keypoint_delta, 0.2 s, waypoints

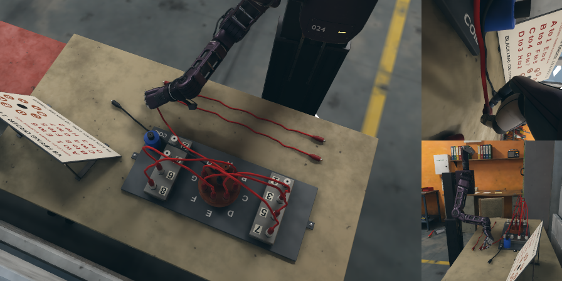R -219 1139 681, -40 72 56, -81 0 -58, 4, tips 13 27 104, 13 50 105, 6 37 55, -8 33 50, -18 33 45. Base. Camera 1178, 0 91 41, 100 1 0

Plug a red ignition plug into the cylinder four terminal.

R486406485568563391579563391t503524489i505475488m500501497r500500499l500500500 B500500500
